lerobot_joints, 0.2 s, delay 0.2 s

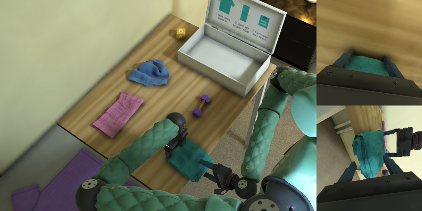R joints 44 31 -115 124 -39 -102 16, 456 -24 12, 94 3 -34, 34 2 94, 80. L joints 73 26 -108 107 66 -71 89, 609 -18 17, 0 0 -100, 4 -100 0, 90. Torso joints 794. Base. Camera 0 697 1670, 41 -41 -81, -75 -66 -4
{"right_j1.pos": 44.2, "right_j2.pos": 31.3, "right_j3.pos": -115.4, "right_j4.pos": 124.0, "right_j5.pos": -38.8, "right_j6.pos": -102.1, "right_j7.pos": 15.6, "right_grip.pos": 72, "left_j1.pos": 72.7, "left_j2.pos": 26.1, "left_j3.pos": -107.7, "left_j4.pos": 107.0, "left_j5.pos": 66.2, "left_j6.pos": -71.2, "left_j7.pos": 89.4, "left_grip.pos": 82, "t1.pos": 794.2, "forward.pos": 0.0, "left.pos": 0.0, "turn_left.pos": 0.0}

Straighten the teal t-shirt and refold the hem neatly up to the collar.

{"right_j1.pos": 44.4, "right_j2.pos": 31.4, "right_j3.pos": -115.1, "right_j4.pos": 123.9, "right_j5.pos": -38.4, "right_j6.pos": -101.6, "right_j7.pos": 15.7, "right_grip.pos": 55, "left_j1.pos": 73.1, "left_j2.pos": 26.2, "left_j3.pos": -107.2, "left_j4.pos": 107.0, "left_j5.pos": 66.8, "left_j6.pos": -71.6, "left_j7.pos": 88.9, "left_grip.pos": 82, "t1.pos": 794.3, "forward.pos": 0.0, "left.pos": 0.0, "turn_left.pos": 0.0}
